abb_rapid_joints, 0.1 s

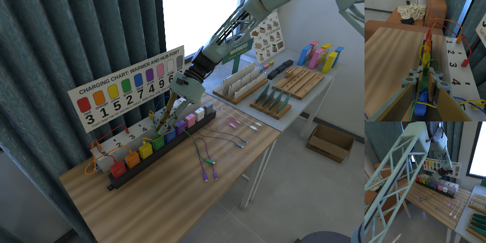R joints -6 53 88 66 57 -132, 899 345 139, 0 77 -64, 100 0 0, 11. Torso joints 90. Camera 370 715 744, 55 -51 -66, -69 -72 -2
MoveAbsJ [-5.5,52.9,88.4,65.9,57.1,-132.1], vmax, fine, tool0;
g_MoveTo 11.5;
Set_torso [89.9];

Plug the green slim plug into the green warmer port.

MoveAbsJ [-5.6,53.4,88.5,66.4,56.9,-132.7], vmax, fine, tool0;
g_MoveTo 0.3;
